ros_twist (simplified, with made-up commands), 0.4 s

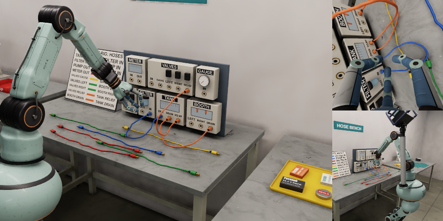R 535 -100 159, 46 -46 -76, -31 72 -63, 25, tips 0 -21 147, 18 10 147, -18 10 147. Base. Camera -787 -1092 748, 79 50 -35, 53 -85 1

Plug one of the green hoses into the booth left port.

twist: {linear: {x: -0.071, y: 0.185, z: -0.128}, angular: {x: -0.04, y: 0.27, z: -0.71}}
gripper: {position: 0.026}
thumb: {thumb_x: 0.000, thumb_y: 0.000, thumb_z: 0.000}
index: {index_x: 0.000, index_y: 0.000, index_z: 0.000}
middle: {middle_x: 0.000, middle_y: 0.000, middle_z: 0.000}
cmd_vel: {linear: {x: 0.000, y: 0.000}, angular: {z: 0.000}}
